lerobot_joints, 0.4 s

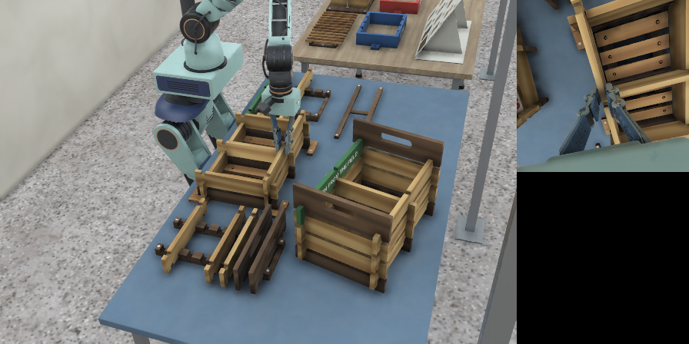R joints -4 46 -57 105 46 54 16, 412 -305 931, 0 -3 -100, -100 -1 0, 15. Torso joints 372. Base. Camera 912 -1645 1944, -32 73 -61, 93 35 -7
{"j1.pos": -3.9, "j2.pos": 45.6, "j3.pos": -57.3, "j4.pos": 105.1, "j5.pos": 45.9, "j6.pos": 54.4, "j7.pos": 16.0, "grip.pos": 11, "t1.pos": 372.3, "forward.pos": 0.0, "left.pos": 0.0, "turn_left.pos": 0.0}

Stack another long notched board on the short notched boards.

{"j1.pos": -4.2, "j2.pos": 45.0, "j3.pos": -57.9, "j4.pos": 105.0, "j5.pos": 45.2, "j6.pos": 55.0, "j7.pos": 16.4, "grip.pos": 18, "t1.pos": 372.4, "forward.pos": 0.0, "left.pos": 0.0, "turn_left.pos": 0.0}
